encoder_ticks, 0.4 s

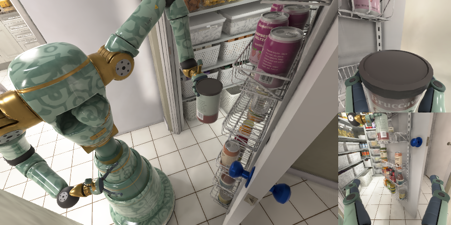R joints -34 18 -7 118 110 -52 -16, 201 -32 177, 41 91 0, 91 -41 0, 83, tips 0 -58 91, 0 58 92. L joints -1 128 -64 129 82 74 93, 293 337 381, 91 -40 -1, -40 -91 0, 71, tips 0 43 96, 0 -38 97. Torso joints 397. Camera 541 -22 736, -56 41 -72, 68 72 -11
1658,2249,1966,3391,3296,1454,1864,83,0,-58,91,0,58,92,2040,3505,1321,3517,2982,2890,3105,71,0,43,96,0,-38,97,397

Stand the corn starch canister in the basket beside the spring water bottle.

1658,2249,1966,3391,3295,1454,1865,83,0,-59,91,0,58,91,2099,3616,1267,3501,3061,2903,3212,55,0,27,98,0,-15,96,397
